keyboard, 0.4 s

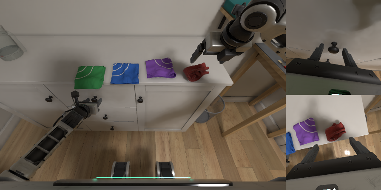R 242 280 363, 1 91 43, 100 0 -2, 100. L -273 554 360, 2 58 82, 100 0 -2, 60. Base. Head 0 54. Camera 1215, 0 81 58, 100 0 0

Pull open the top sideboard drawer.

L> w1 x40
